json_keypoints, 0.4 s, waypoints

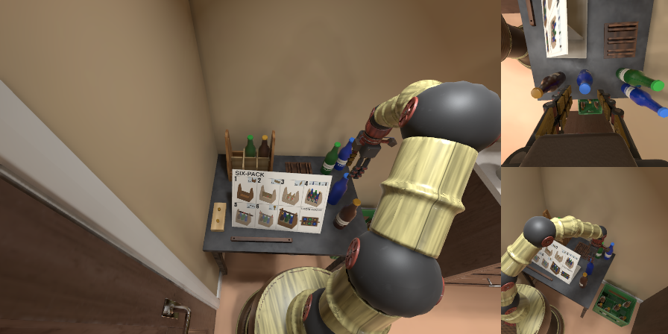R 510 -342 1039, 0 1 -100, 98 -20 0, 56. Base. Camera 50 173 1764, 60 -11 -80, -18 -98 0
{"arm": {"points": [509.4, -343.0, 1158.6, 472.3, -334.6, 1038.6, 546.8, -349.7, 1038.6]}, "base": [0.0, 0.0, 0.000]}

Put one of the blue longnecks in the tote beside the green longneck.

{"arm": {"points": [512.5, -344.8, 1124.9, 474.5, -336.0, 1005.3, 548.4, -351.0, 1004.5]}, "base": [-0.1, 0.0, 0.000]}
